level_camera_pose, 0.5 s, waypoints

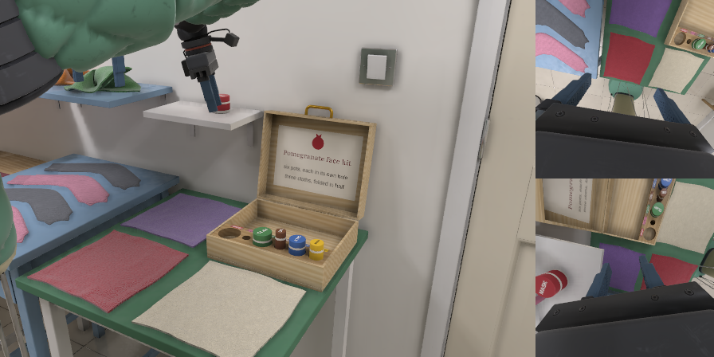R -125 226 1059, 24 97 1, -5 2 -100, 49. L -357 153 965, 0 100 0, 89 0 -46, 110. Base. Camera 1337, 0 37 93, 100 -1 0
R469557515524597501495502400049 L411538491500600500589500454110 B500500500

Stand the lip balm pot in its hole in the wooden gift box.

R467547529527595512539501408046
